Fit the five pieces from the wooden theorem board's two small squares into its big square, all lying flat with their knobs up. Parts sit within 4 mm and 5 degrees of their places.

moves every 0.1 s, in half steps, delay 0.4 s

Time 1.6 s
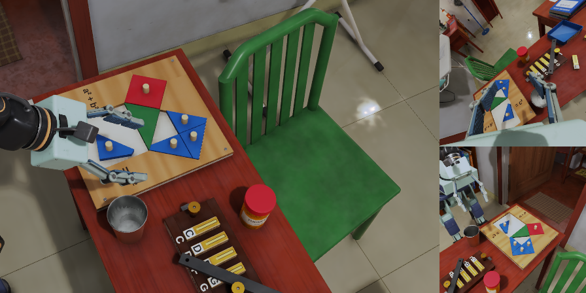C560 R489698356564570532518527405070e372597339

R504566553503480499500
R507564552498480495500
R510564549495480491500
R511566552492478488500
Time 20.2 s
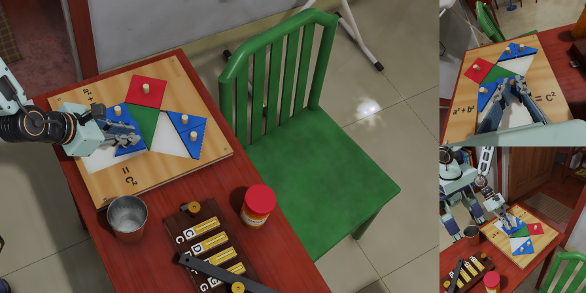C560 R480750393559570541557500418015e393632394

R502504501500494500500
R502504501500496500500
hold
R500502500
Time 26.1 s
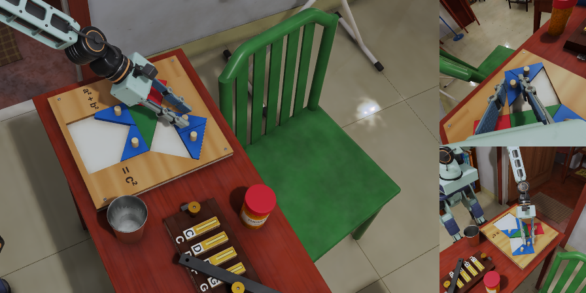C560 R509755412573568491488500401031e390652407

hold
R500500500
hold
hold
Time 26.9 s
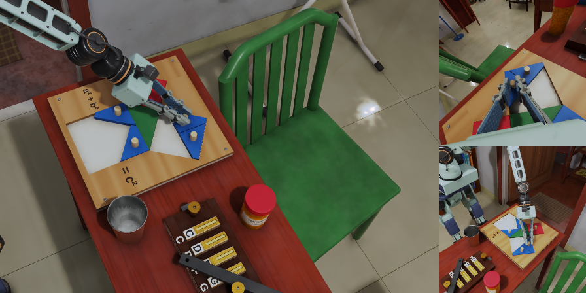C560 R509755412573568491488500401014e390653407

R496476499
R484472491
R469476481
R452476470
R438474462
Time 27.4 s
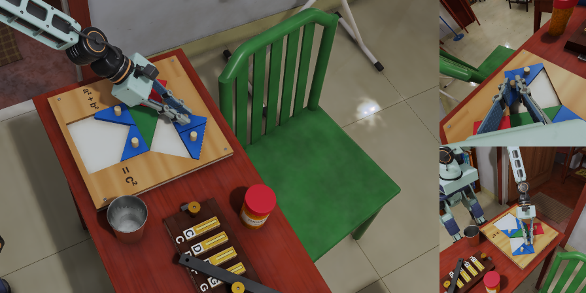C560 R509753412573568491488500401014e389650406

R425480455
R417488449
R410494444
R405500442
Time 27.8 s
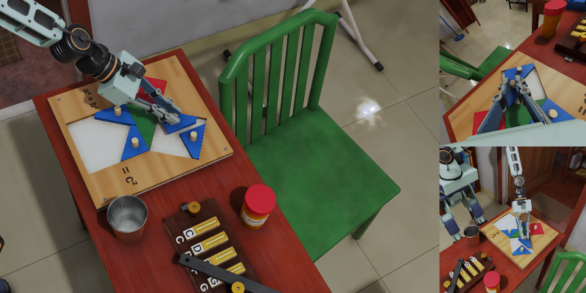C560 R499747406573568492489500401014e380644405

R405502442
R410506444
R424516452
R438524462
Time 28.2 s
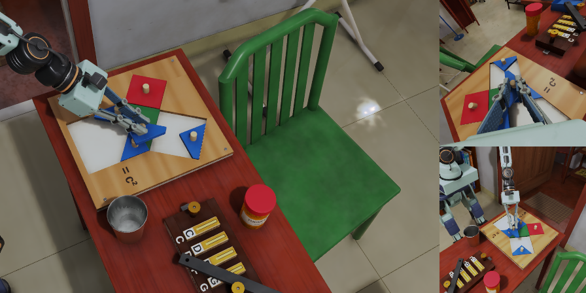C560 R480745395573567492489500401014e362640403

R460526475
R480522485e492510503
R493514495e506502502
R498508499e504500501
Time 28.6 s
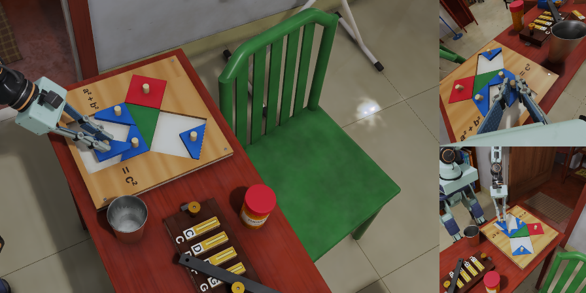C560 R463748384574567492488500401014e345643401

Re502502501
hold
R500500500
hold
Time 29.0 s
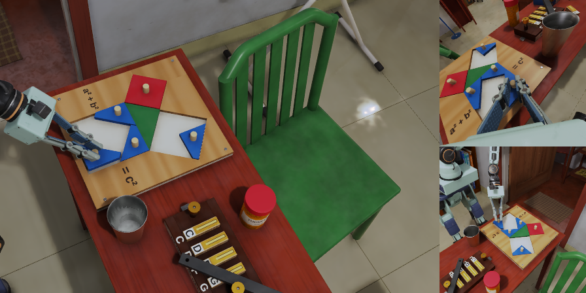C560 R460751383573567491488500401014e344645401

hold
R500502500
R500504500
R500508500
R501512498
R500512496
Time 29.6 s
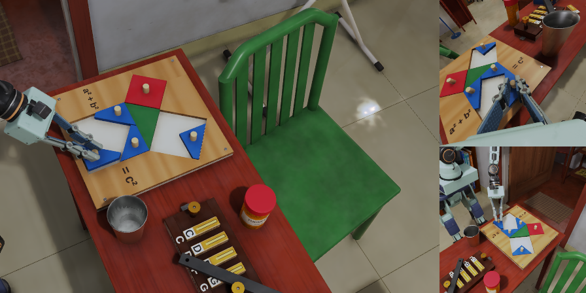C560 R460752383573567491488500401014e344646401

R499508491
R499506493
hold
R501502498499500502500
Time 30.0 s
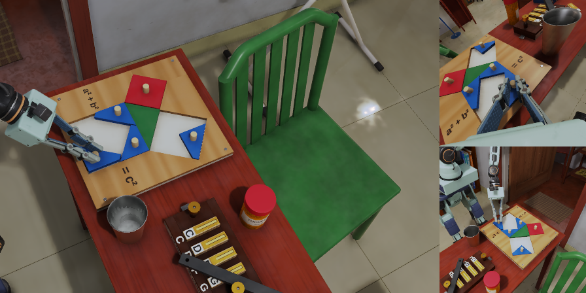C560 R460754382573567491488500401014e344648403

hold
hold
R500500500500500500516
hold
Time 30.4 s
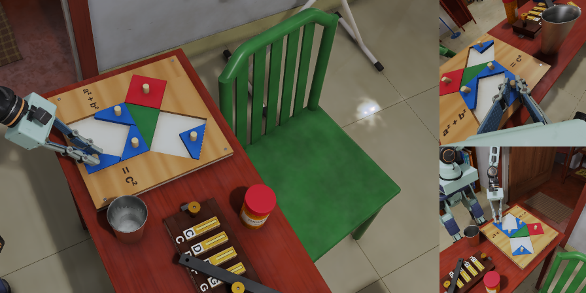C560 R460755381573568491488500401014e345648403

R500500500
hold
hold
hold
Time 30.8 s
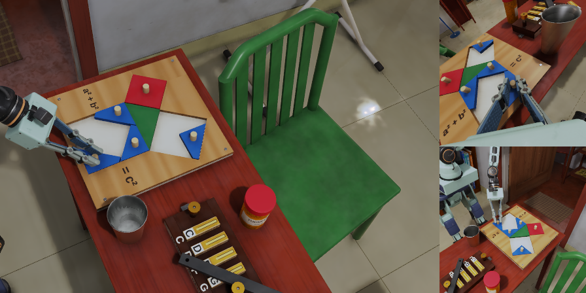C560 R460755381573568491488500401026e345648403

R494490500
R488480502
R486470503
R493466506500498500500
R521468513500494500500
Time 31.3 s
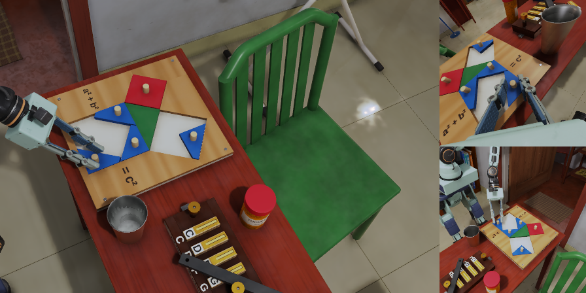C560 R460755381573568491488500401030e345648403

R550472520500492500500
R576476526500492500500
R591478532500490500500
R598484535500490500500
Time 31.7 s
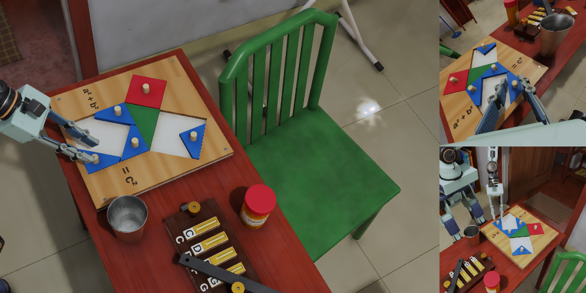C560 R459747383573568493490500400030e344640398

R600490536501490498500
R600496536501490498500
R598502535501488498500
R595508532501488498500
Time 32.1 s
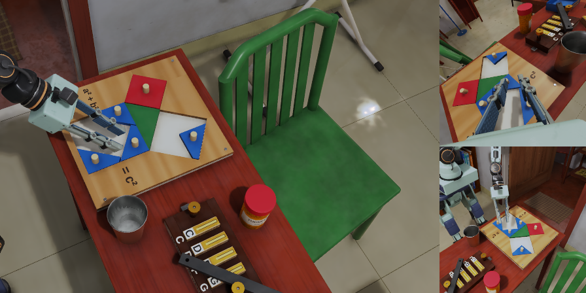C560 R478743389573569498497500400030e362636400

R587516531501490498500
R564518524500492500500
R542518515500494500500
R521514506
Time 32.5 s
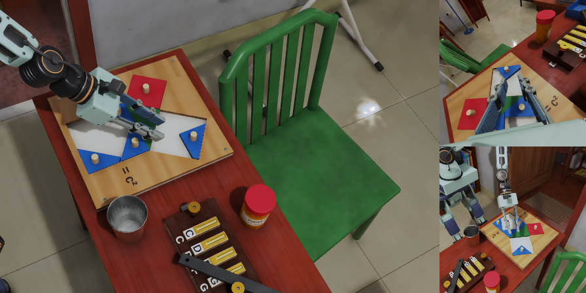C560 R499743397573568503504500400030e382638401

R509510504
R501506503
R500504500
hold
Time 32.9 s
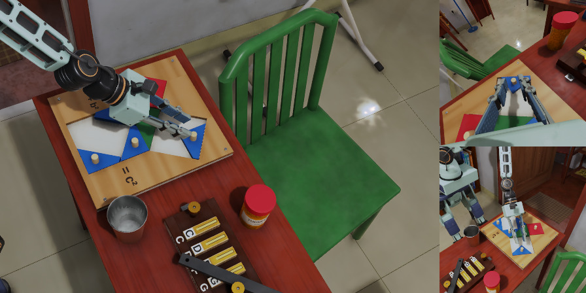C560 R510747400573568506508500400030e392641401

hold
hold
R504510500
R512522498
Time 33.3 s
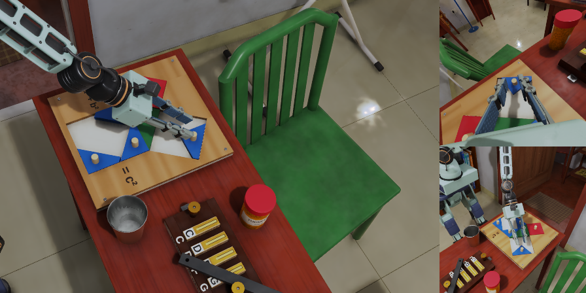C560 R510748400573568506509500400030e392642401

R517532500
R519532501
R514524502
R511516500
hold
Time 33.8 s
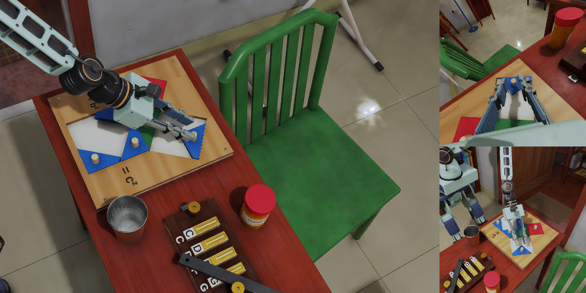C560 R512751400573568506508500400030e395646403

hold
hold
R499500502500500500470
hold
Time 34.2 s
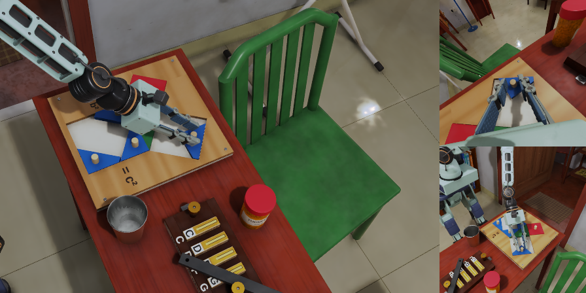C560 R515756400573568506508500400030e397650404

R500500500
hold
hold
hold
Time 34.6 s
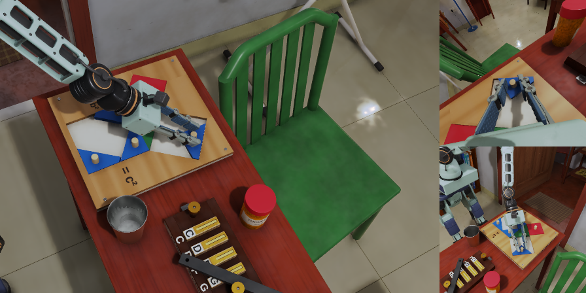C560 R515756400573568506508500400023e397650404

hold
hold
R500488500
R497476501
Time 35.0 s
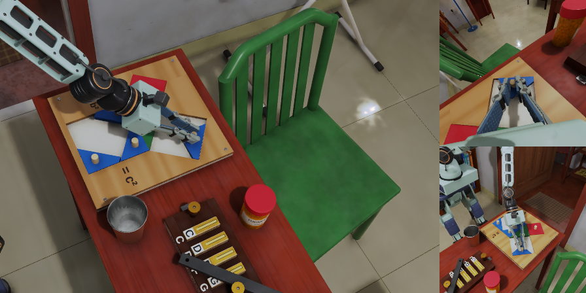C560 R515756400573568506508500400015e397650404

R483474500
R463478500
R444478501
R428478501
R418480501
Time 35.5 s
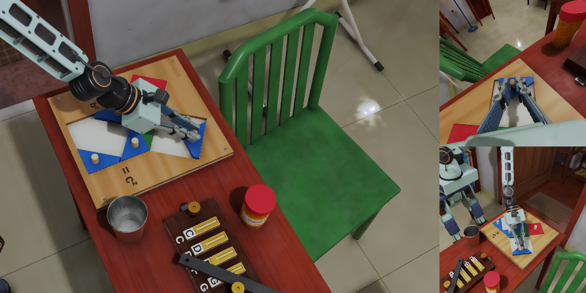C560 R514752400573568506509500400015e395646403

R408486504500500500500
R399494505
R393498502
R393500502
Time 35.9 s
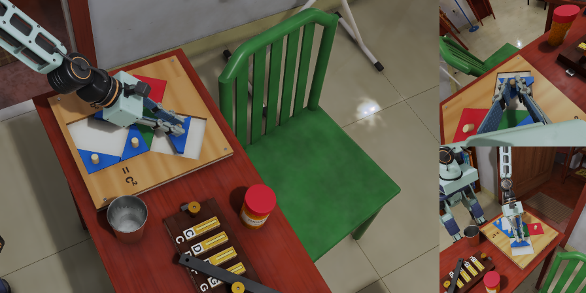C560 R501748400573568506509500400015e381642403

R392502502
R392504502
R398508502
R413518502
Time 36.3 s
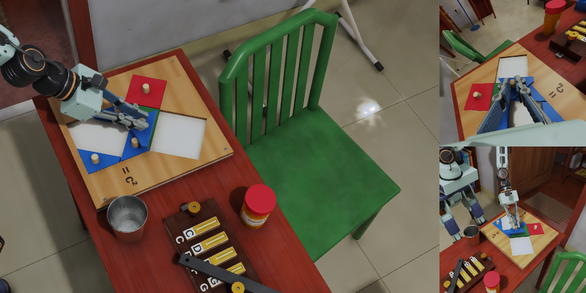C560 R479746401573567507509500400015e358641402

R432526503
R458526502
R478520502
R491512501
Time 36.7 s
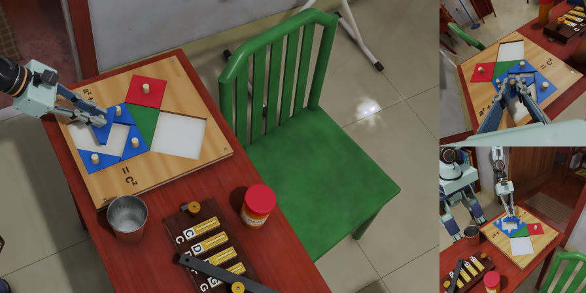C560 R456747402574567507509500400015e336642396

R498506499
R500504500
hold
hold
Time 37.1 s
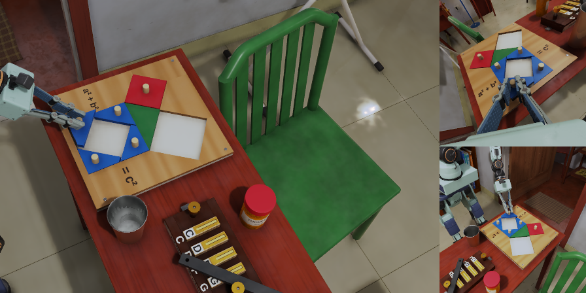C560 R448751402574567506509500400015e330646395

hold
hold
hold
hold
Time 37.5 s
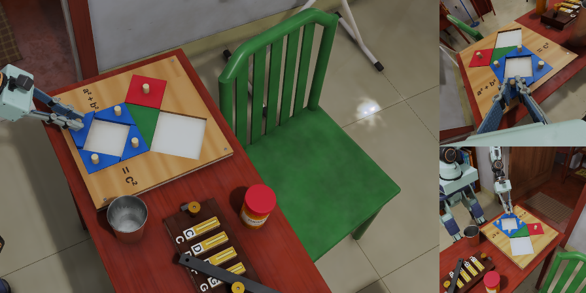C560 R448752402574567506509500400015e330646395

R497496501
R495494502
R495498502
R500504500
R502506501
R503504499
R502504501
R500506500
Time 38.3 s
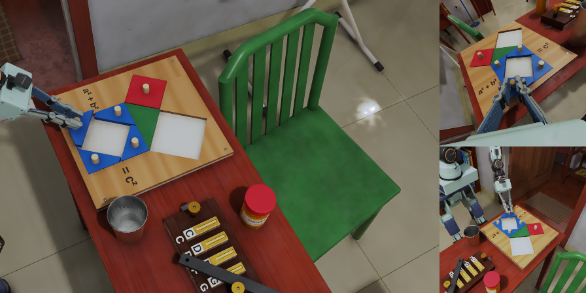C560 R447752402574567506509500400015e330646395

R497508501
R496508500
hold
R496504500
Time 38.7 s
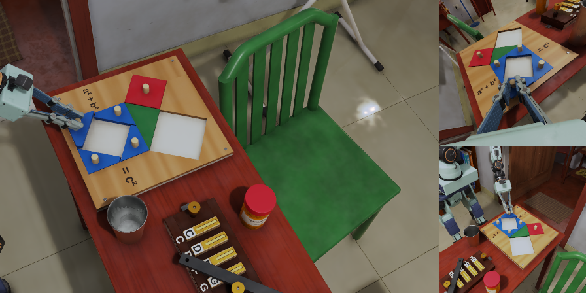C560 R448753402574567506509500400015e330647396

hold
hold
R496502500499500502516
hold
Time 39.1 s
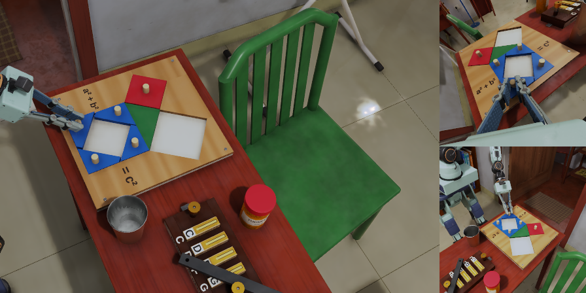C560 R447754402574567506509500400015e329649396

hold
hold
hold
hold
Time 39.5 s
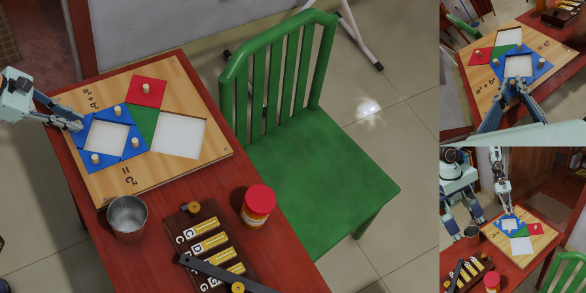C560 R447754402574567506509500400024e329649396

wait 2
R496490500
R489478500
R487470501
R491466507500498500500
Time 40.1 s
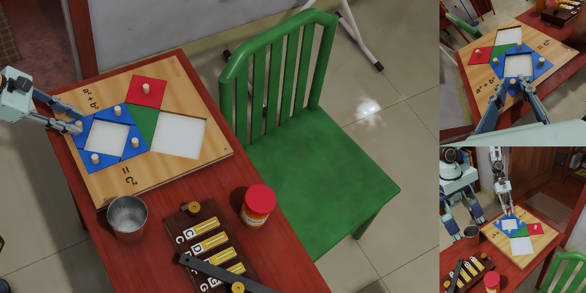C560 R447754402573568506509500400031e329648396

R515466521
R541472538500498500500
R564478554500496500500
R575482565
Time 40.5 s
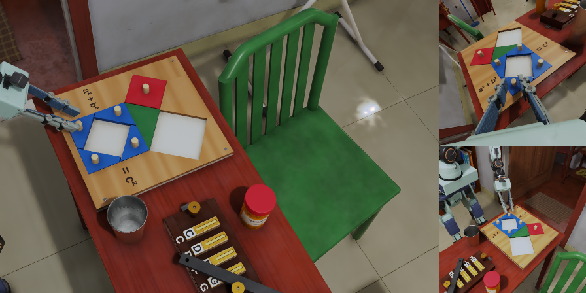C560 R445749403573568506509500400031e328642391

R580488569501496498500
R580496569501494498500
R577506566
R573514560500496500500
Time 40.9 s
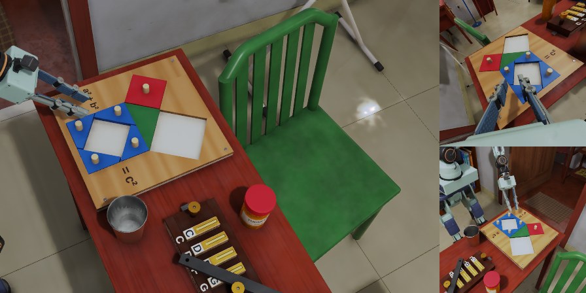C560 R455744412573568508511500401031e340638395

R556518544501496498500
R534518527503496499500
R518516514
R509512504
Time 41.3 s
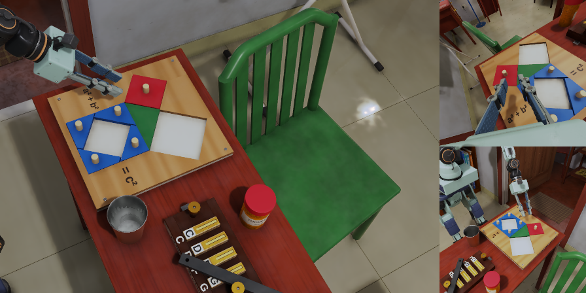C560 R472744426573568510513499401031e358640402

R504506501
hold
hold
hold
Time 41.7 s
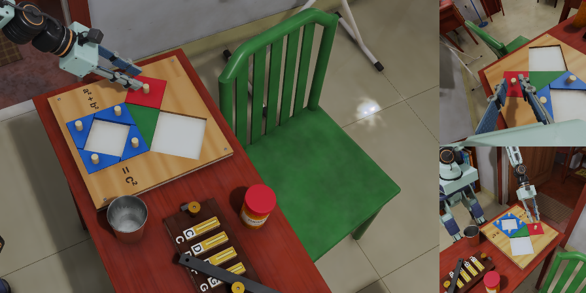C560 R479747431573567511515500401031e363644405

R506510502
R512520503
R516530502
R518530503
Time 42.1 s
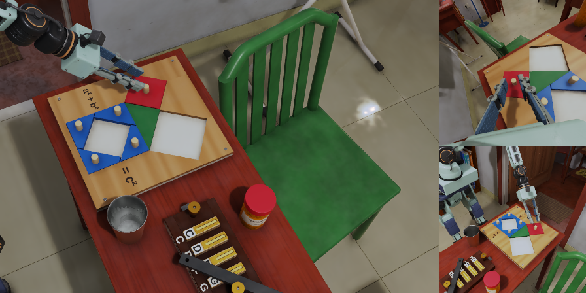C560 R479748432573567512515500401031e363644405

R514524503
R510516502
hold
hold
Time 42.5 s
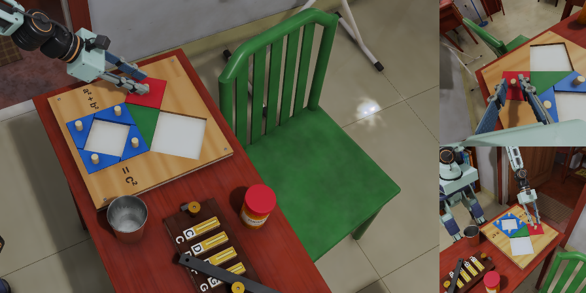C560 R483753432573567511515500401031e366649408

R500500500500500500469
hold
hold
hold
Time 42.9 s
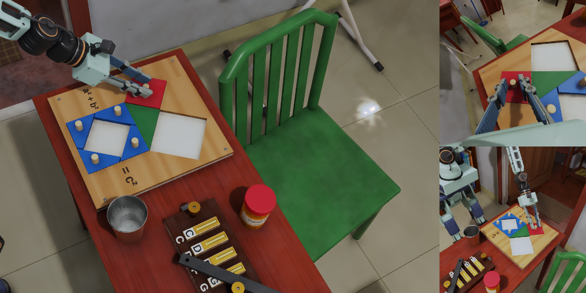C560 R484755432573567512515500401031e367651408

hold
hold
hold
hold
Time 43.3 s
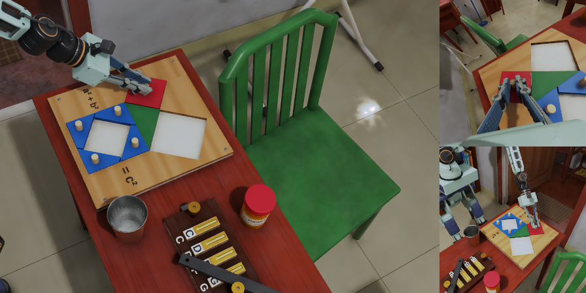C560 R484755432573567512515500401015e367651409

R500488500
R499474497
R493462486
R483460472
R471468449
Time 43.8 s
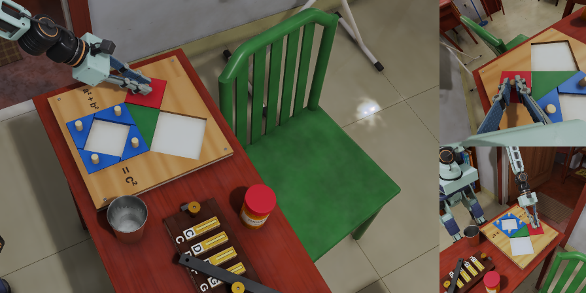C560 R484755432573567511515500401014e367651408

R460480428e459470479
R453490414e454480481
R449498406498500499500
R449502406
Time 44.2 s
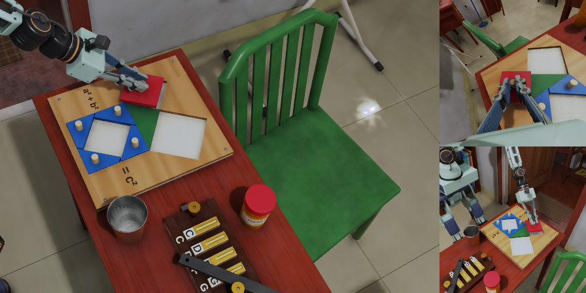C560 R480747426573567512516500401014e363643404

R454504417
R466512439
R480522464
R492526484
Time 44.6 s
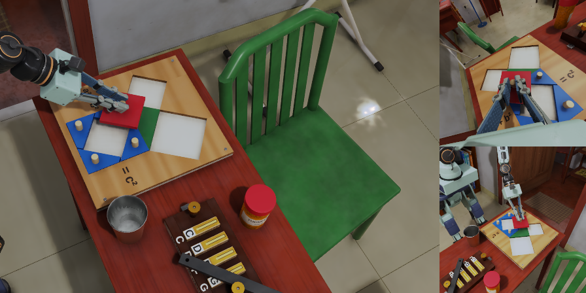C560 R470745407573567512516500401014e352640400

R498522495
R501514498
R502508501
hold
